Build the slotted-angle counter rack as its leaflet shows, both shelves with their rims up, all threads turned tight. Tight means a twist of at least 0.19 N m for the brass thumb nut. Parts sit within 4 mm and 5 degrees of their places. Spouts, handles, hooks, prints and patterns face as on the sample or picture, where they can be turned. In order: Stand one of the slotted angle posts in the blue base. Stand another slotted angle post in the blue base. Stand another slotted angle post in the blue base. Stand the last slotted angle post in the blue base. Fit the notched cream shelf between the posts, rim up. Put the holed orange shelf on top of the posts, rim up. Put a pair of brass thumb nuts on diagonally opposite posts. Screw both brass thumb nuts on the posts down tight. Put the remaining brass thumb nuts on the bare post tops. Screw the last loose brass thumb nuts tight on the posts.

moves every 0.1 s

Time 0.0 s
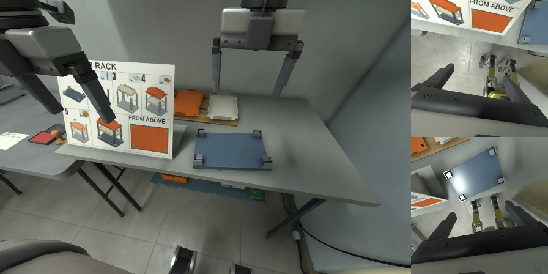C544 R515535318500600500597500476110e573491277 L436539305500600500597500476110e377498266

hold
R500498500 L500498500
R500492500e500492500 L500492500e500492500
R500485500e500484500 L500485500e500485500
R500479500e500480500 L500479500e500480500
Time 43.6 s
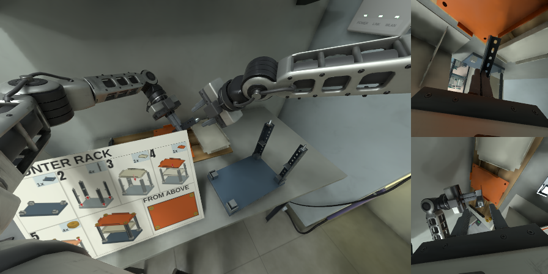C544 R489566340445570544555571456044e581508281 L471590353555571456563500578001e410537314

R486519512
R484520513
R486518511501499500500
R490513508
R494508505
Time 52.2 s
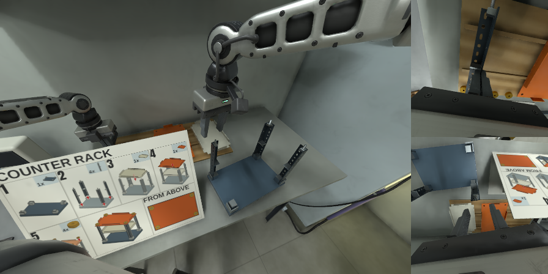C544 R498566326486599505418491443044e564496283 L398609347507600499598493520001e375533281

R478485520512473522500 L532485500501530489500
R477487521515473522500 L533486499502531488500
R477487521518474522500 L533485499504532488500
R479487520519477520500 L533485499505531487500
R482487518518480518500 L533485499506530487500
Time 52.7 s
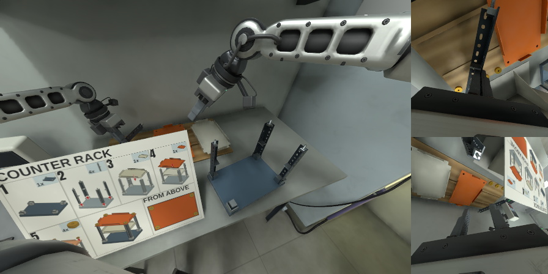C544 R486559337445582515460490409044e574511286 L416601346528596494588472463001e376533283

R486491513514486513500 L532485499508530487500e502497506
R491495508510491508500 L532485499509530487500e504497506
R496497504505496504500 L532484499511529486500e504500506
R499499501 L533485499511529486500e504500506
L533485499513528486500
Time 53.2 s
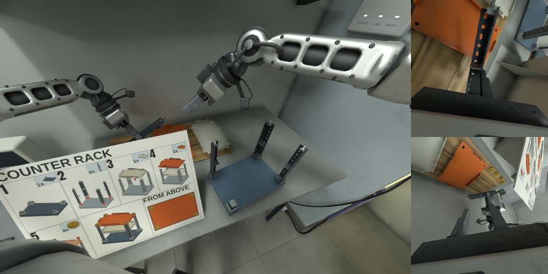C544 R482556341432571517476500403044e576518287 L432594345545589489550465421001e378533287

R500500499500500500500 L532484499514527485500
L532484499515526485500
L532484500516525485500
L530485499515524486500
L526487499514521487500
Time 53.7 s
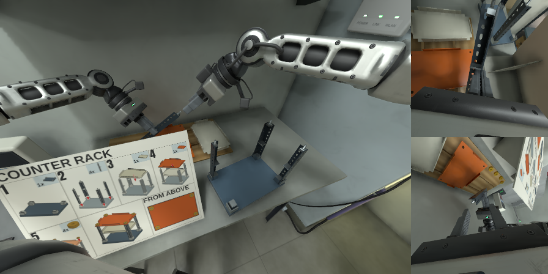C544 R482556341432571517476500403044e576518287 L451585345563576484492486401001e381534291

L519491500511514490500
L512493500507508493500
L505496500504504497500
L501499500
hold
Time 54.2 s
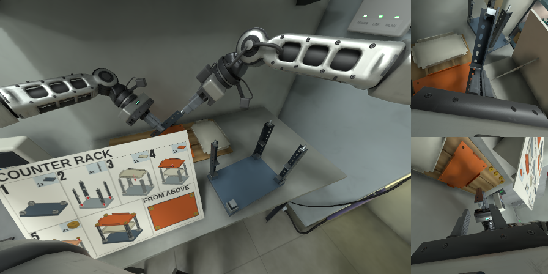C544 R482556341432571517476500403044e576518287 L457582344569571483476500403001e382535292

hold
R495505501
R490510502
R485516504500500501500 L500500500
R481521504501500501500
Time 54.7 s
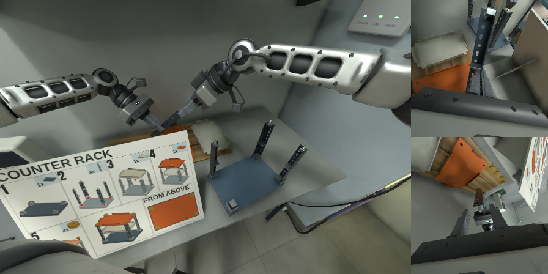C544 R477561342431570517476500403044e573521288 L457582344568571483476500403001e382535292

R481521504
R484516504
R489511503500501500500
R494506501
R498503501
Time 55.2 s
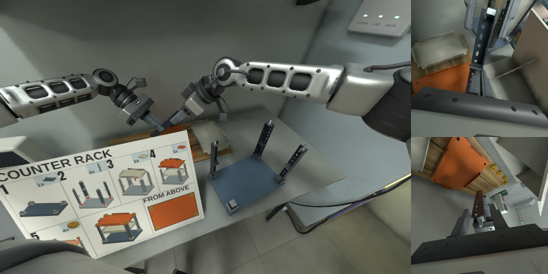C544 R470568344431570518475501403044e566525291 L457582344568571483476500403001e382535292

hold
hold
hold
R500499499500500500460
R500500499500500500460
R500500500500500500462
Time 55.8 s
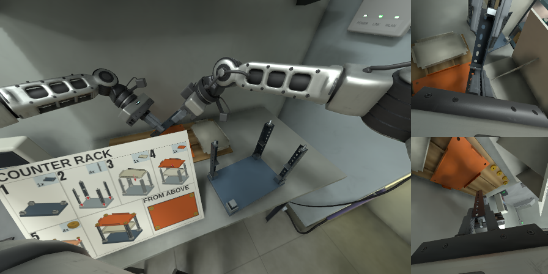C544 R470568344431570518475501403023e566525291 L457582344568571483476500403001e382535292

hold
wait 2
L500500500500500500515
hold
hold
L500500500
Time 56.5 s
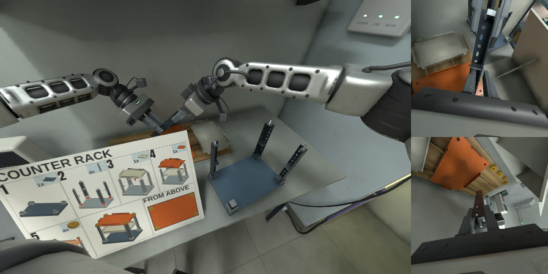C544 R470568344431570518475501403023e566525291 L457582344568571483476500403016e382535292

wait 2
L496496501
R501499500 L492492502
R507499499498502499500 L491490506502502501500
R515498499495504497500 L494493510505505504500
R529496498492507493500e511480494 L504502515509509508500e514493515
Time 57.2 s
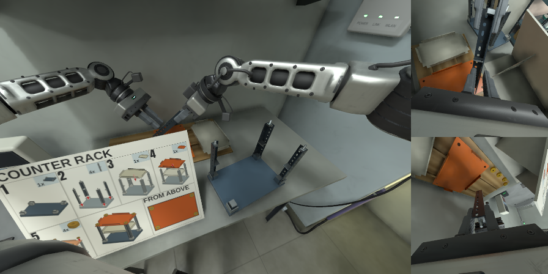C544 R474568343433572518472498404023e568523290 L454578347566573483472503404016e383534293

R542495496489510490500e516474491 L515511520513513511500
R552495494487513488500e521477488 L524519523516517514500
R557496492487514488500e524480486 L529525525517520516500
R558497489488514488500e525481484 L530527526516521517500
R557499485488514488500e523481483 L530526525514521517500
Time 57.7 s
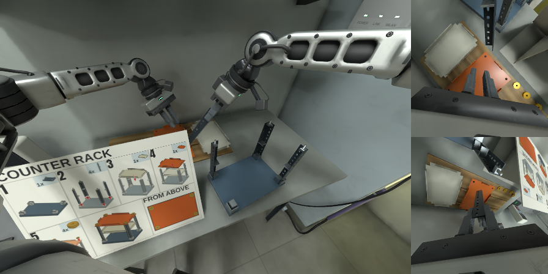C544 R501565339454588513449486415023e579511283 L467589359539591489440516422016e401532309

R553501478489514487500 L529525525512522517500
R548502471490515487500 L529525526511522517500
R538504463491516486500 L527524524509521516500
R527506456492515486500 L524521520507519515500
R513508450493514487500 L517515515505514511500
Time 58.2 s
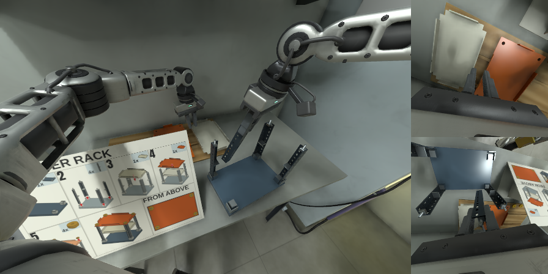C544 R523567324477597506426487435023e589499272 L481601371510599496412507452016e432535320

R501509447494513488500e494476489 L510509509503509507500
R489509448495512490500e485476494 L504504505502504504500
R483509452497510492500
R484510462498507494500
R487509473498505496500
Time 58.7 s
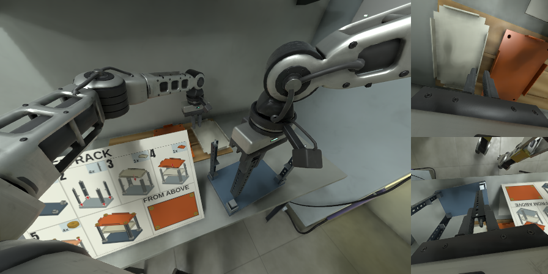C544 R519572296498600501411498454023e582488270 L485604375500600500407500463016e440536320

R492507485498503498500
R496505494499501499500
R499503498
hold
hold
R500501500
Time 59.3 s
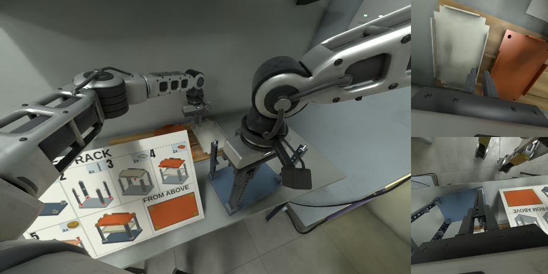C544 R517575292500600499410500457023e578488271 L485604375500600500407500463016e440536320

R499503500501500500500
R499505500
R500507501501500500500
R500508500
R500509500
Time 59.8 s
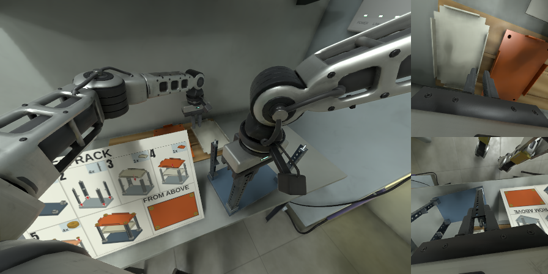C544 R517577292500600501410500457023e577488272 L485604375500600500407500463016e440536320

R500510500
R500510500
R500511500
R500511500
R500508499
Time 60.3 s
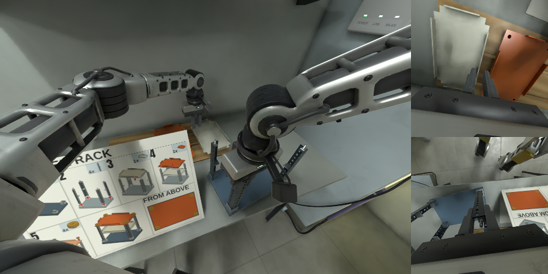C544 R517584292500600501410500457023e576491275 L485604375500600500407500463016e440536320

R500505500
hold
hold
hold
R500500500
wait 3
R500500500500500500521
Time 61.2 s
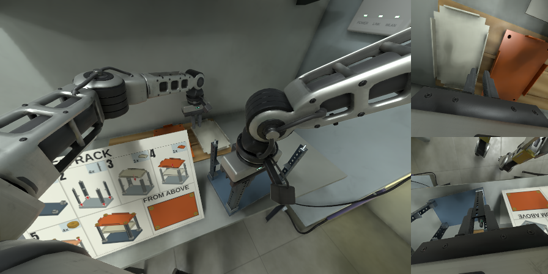C544 R517585292500600501410500457023e576491275 L485604375500600500407500463016e440536320

hold
hold
hold
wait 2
R500493500 L500505500
R500484500 L499511500
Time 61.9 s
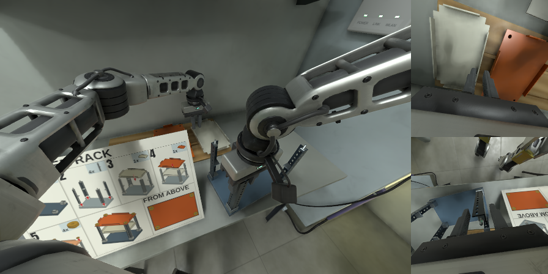C544 R517583292500600500410500457044e576491275 L485605375500600500407500463016e440536320

R502471502500502500500 L499519500
R506462505498505501500 L499525500
R514463512496512502500 L499528500
R521469520494519503500 L499527500
R528476526492525503500 L499522500
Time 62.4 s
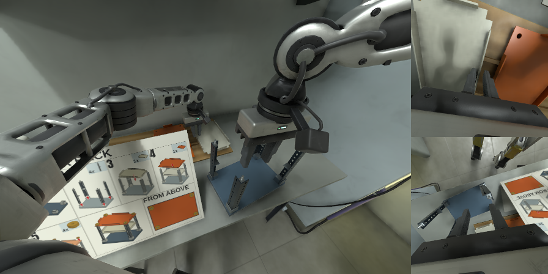C544 R524564298496600494403494478044e585488267 L484619375500600500407500463016e443544319

R532482530490530503500 L500516500
R534485531489532502500 L500509500
R534484532488531501500e504505501 L500505500
R534484532488531500500e499504505 L500502500
R533484531487530499500e495506509 L500501500
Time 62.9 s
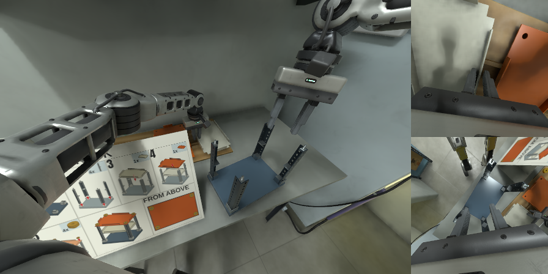C544 R543555315484596478408494539044e590491266 L484623375500600500407500463016e444547319

R532485529487528499500e491508513
R528486527489525498500
R520490520492518498500
R513494513495511498500
R506497506497506499500
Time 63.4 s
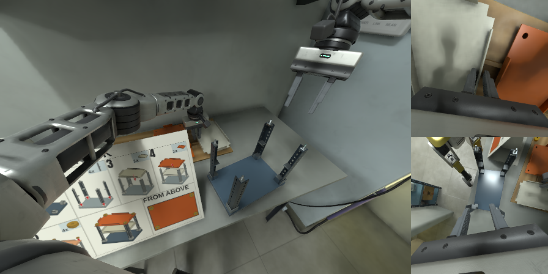C544 R554549326477592469426504567044e585495273 L484623375500600500407500463016e444547319

R502499502
hold
hold
L500500500500499500484
hold
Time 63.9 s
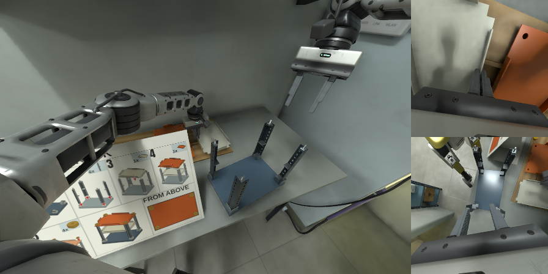C544 R555549326477592469428505569044e585496273 L484623375500600500408500462002e444547319

hold
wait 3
L500495500
L500490500
L502481500500499499500
L504474499500496499500e494483503
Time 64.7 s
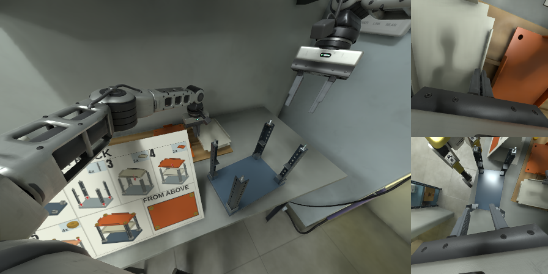C544 R555549326477592469428505569044e585496273 L484617375500600500408500461002e443544319

L507468496500490500500e494479503
L512467493500485500500e497480503
L516466489500480499500
L517464484500476499500
L518462479500475500500
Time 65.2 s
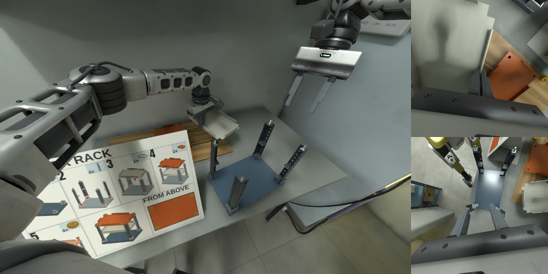C544 R555549326477592469428505569044e585496273 L491600370500600500424500435002e440533320

L520461476500475500500
L520462473500475500500e498477499
L520463470500475499500e498474498
L521465467500477499500
L522468465499478499500
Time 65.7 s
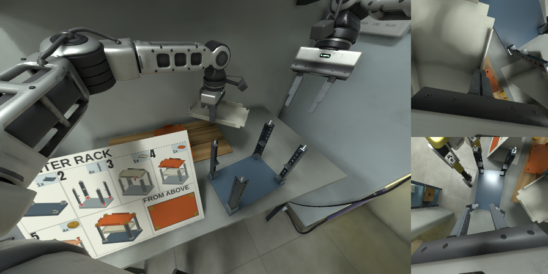C544 R555549326477592469428505569044e585496273 L503578352500600501465501406002e438521319

L524472464499478500500
L526474462500479500500
L528478460500479500500
L530482459500479499500e519483495
L532487458500480500500
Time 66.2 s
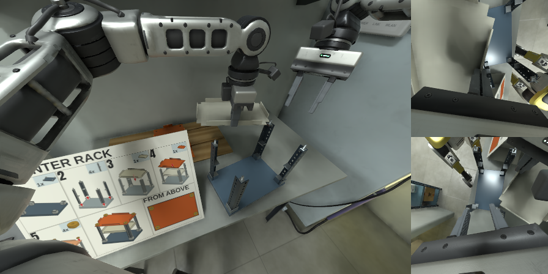C544 R555549326477592469428505569044e585496273 L518566330500600500505500400002e446511317

L533491458500481500500
L534495459500482500500
L535499460500483499500
L534502462500485499500e532493489
L530504467501487500500
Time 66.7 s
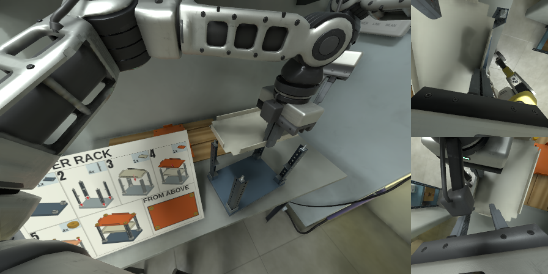C544 R555549326477592469428505569044e585496273 L536565308500600500536500407002e462507313

L522504476501491500500
L514503485500494499500
R499500500 L506501494
hold
hold
hold
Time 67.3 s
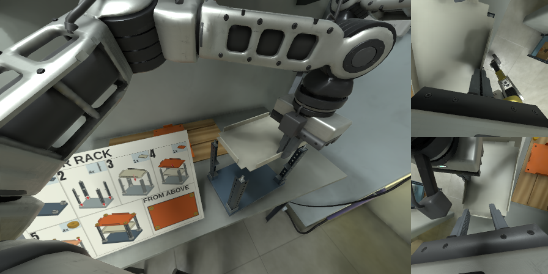C544 R555549326477592469428505569044e585496273 L541566303501600500543500410002e469507310

L500502500
L500506500500500501500
L499511500
L499513501
L499513500
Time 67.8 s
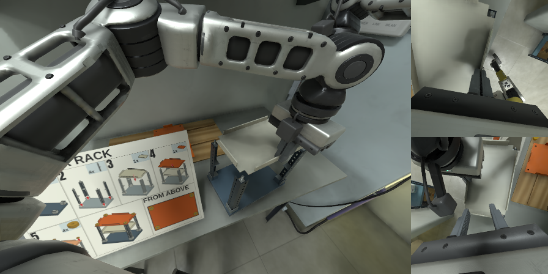C544 R555549326477592469428505569044e585496273 L541571303500600500543500410002e470509310

L499512500
L500510500
L500508500
L500505500
L500503500
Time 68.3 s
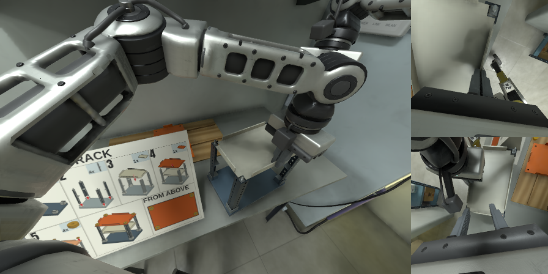C544 R555549326477592469428505569044e585496273 L541576303500600500543500410002e470512311

hold
hold
hold
L500505500
L500510500e501502500
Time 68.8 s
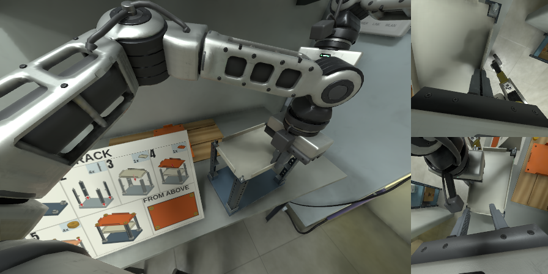C544 R555549326477592469428505569044e585496273 L541578303500600500543500410002e470513311

L500517500e502504500
L500522500
L500525500
L500525500
L500524500
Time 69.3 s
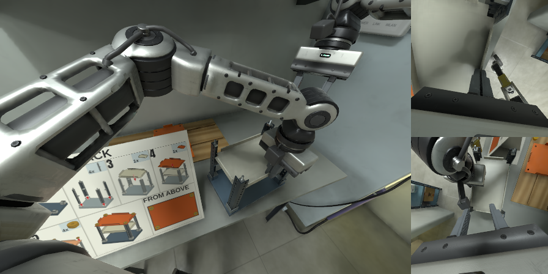C544 R555549326477592469428505569044e585496273 L541591303500600500543500410002e472518312

L500521500
L500516500
L500511500
L499507500
L500504500
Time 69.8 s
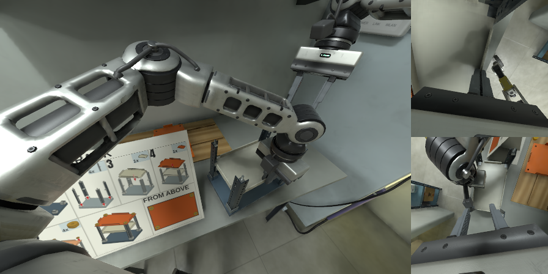C544 R555549326477592469428505569044e585496273 L541598303500600500543500410002e472523312

L500502501
hold
L500502500500499500500
hold
hold
L500500500
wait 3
L500500500500500500516
hold
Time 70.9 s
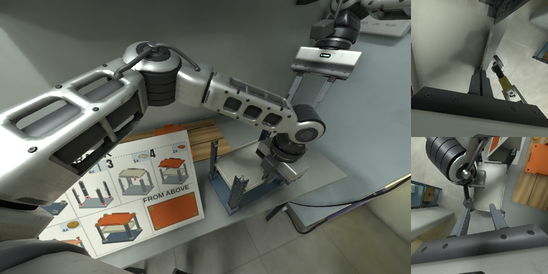C544 R555549326477592469428505569044e585496273 L541598303500600500544500410002e473523312

hold
hold
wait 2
L500494500
L500485500
L500470500
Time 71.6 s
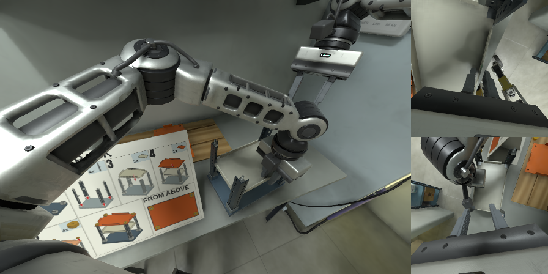C544 R555549326477592469428505569044e585496273 L541596303500600500544500410018e472521312

L499457500
L498451501e494474497
L497451503500498500500e493473496
L491463510500494500500
L483480518500490500500
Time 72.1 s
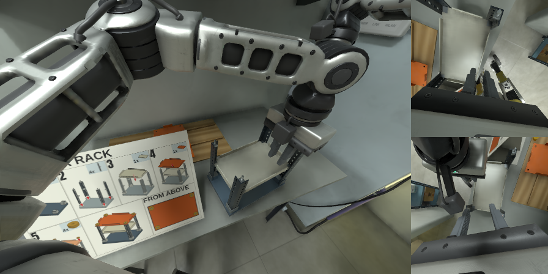C544 R555550326477592469428505569044e585496273 L539571305500600500547500412018e467509312

L474499528500484500500
L467512534500480500500
L464519537500479500500e467506510
L464520538500479500500e468507508
L464520537500478500500e470508506
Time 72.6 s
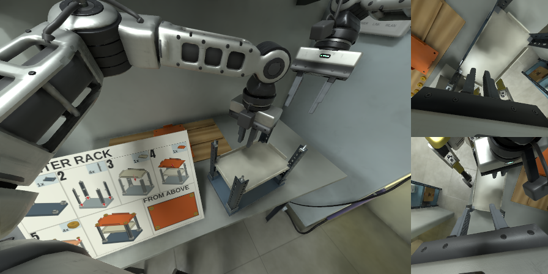C544 R555550326477592469428505569044e585496273 L522576323500600500575500434018e451511317

L464521537500478500500
L464520538500478500500
L464519538500478500500
L464520537500479501500
L464520537500479501500e483510501
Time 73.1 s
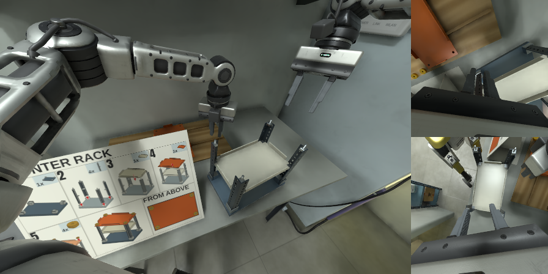C544 R555549326477592469428505569044e585496273 L502587344500600500596500471018e436518319

L464520538500478500500e484509500
L464520538501478500500
L464520537501478500500
L464519537500479500500
L466518535500480500500
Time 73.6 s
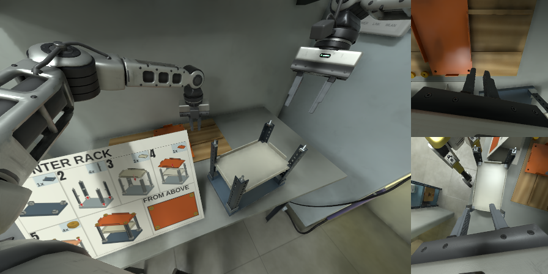C544 R555549326477592469428505569044e585496273 L482598365500600500599500512018e430525319

L471517531500482500500
L479512522501487500500
L487507513501492500500
L494502507
L499501502
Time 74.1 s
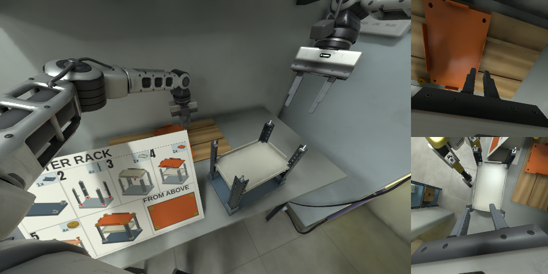C544 R555549326477592469428505569044e585496273 L472604376500600500594500534018e430531320

hold
hold
L500508500e505501500
L500517500
L500527499
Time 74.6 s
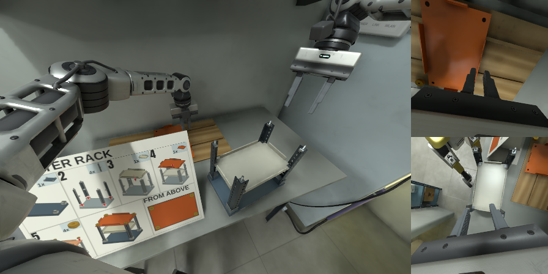C544 R555550326477592469428505569044e585496273 L472608375500600500594500533018e431532320

L499533500
L500531500
L500524500
L500515500
L500508500
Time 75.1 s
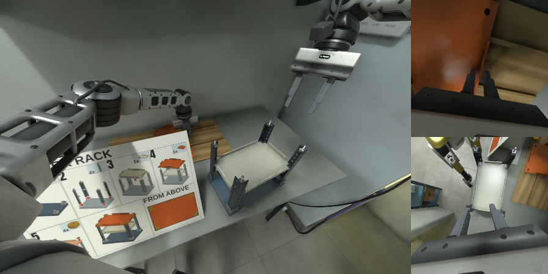C544 R555550326477592469428505569044e585496273 L472622375500600500594500533018e434541319

L500503500
L500501500
hold
hold
L501500500500500500482
hold
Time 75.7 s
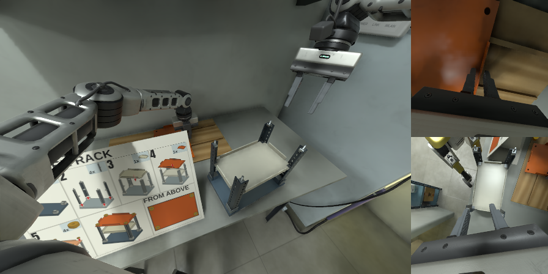C544 R555550326477592469428505569044e585496273 L472623375500600500594500533016e435542319

L500500500
hold
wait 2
L500496500
L500490500
L502480498500501500500
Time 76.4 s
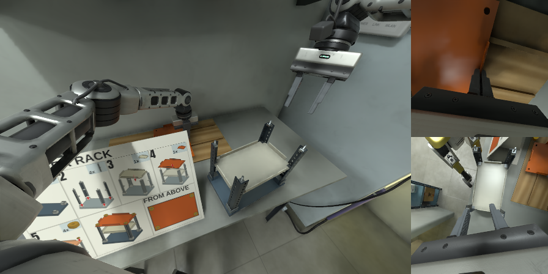C544 R555550326477592469428505569044e585496273 L472622375501600500594499533002e434541319

L507473496500502501500e496481501
L515468492500506501500e500477502
L524466487499510501500
L530465483499513500500
L534464482500516500500
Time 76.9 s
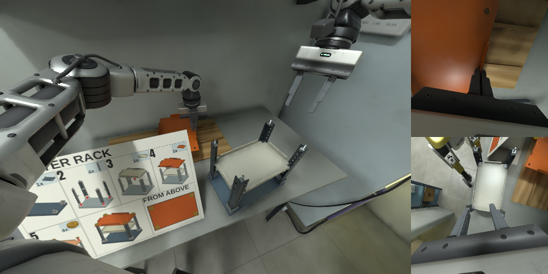C544 R555549326477592469428505569044e585496273 L484602369501600500599499516002e434529320

L533463485500518501500
L531462487500520501500
L528461489500522500500e515479498
L526460489500523500500
L524460488500524501500
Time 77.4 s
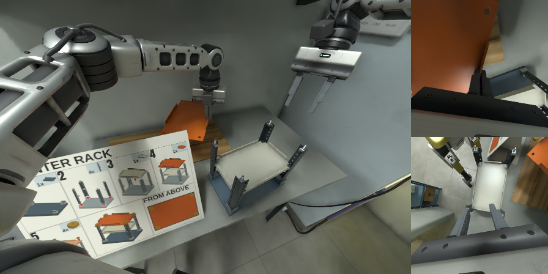C544 R555549326477592469428505569044e585496273 L500581362500600501597500475002e441519319

L524463484500524501500
L525468479500524500500
L525474473500524500500
L526479467500522501500e511486495
L528484462500520501500e513485494
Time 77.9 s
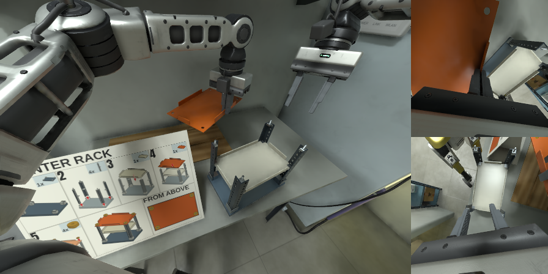C544 R555549326477592469428505569044e585496273 L514566347500600501577501436002e448511317

L529491457500518500500
L529495455500516500500
L529497454500514501500
L529499453500512501500
L529501452500511500500e524494492
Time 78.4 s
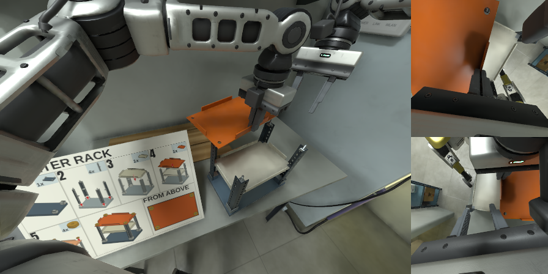C544 R555549326477592469428505569044e584496273 L530564322499600501556501417002e457507314

L529503453500510500500e526493490
L527504457500509500500
L524503462500507500500
L517502472500505500500
L510501483501503500500
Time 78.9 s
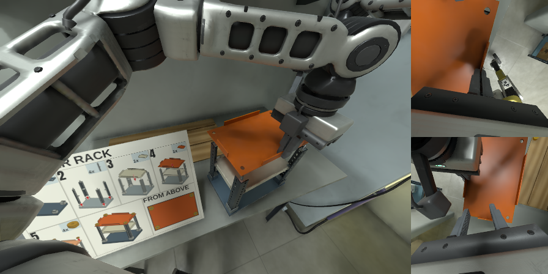C544 R555549326477592469428505569044e584496273 L542566302499600501544501410002e470506309

L504500492
hold
L500500500
hold
hold
L500502501
